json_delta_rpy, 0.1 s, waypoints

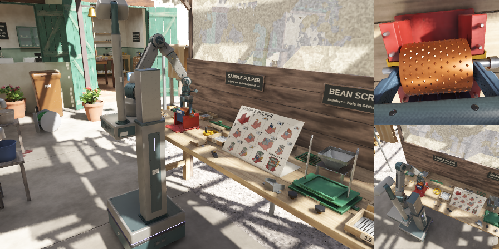R 31 -402 133, 0 0 -100, -100 -2 0, 102. Base. Camera -1583 690 652, 79 -54 -31, -56 -83 0

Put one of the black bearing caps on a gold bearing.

{"arm": {"position": {"x": -0.2, "y": 0.2, "z": 0.2}, "rotation": {"roll": -0.2, "pitch": 0.1, "yaw": 0.3}}, "base": {"forward": 0.8, "left": 0.0, "turn_left": 0.0}}
